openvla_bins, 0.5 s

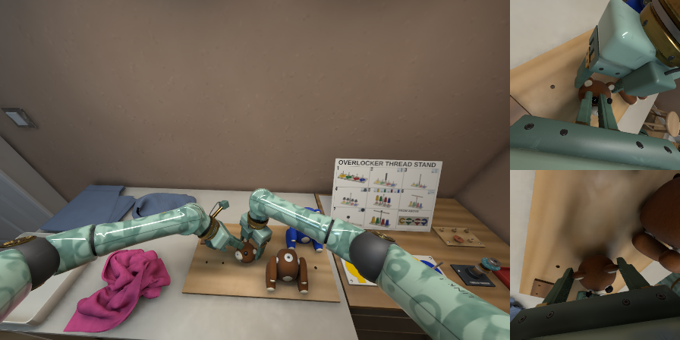R -17 274 611, -18 86 48, 63 47 -61, 77. L -56 256 589, 62 58 53, 50 22 -83, 12. Base. Camera 657, 0 -79 -62

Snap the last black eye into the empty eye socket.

128 128 128 128 128 128 178 132 136 133 128 128 128 1 128 128 128
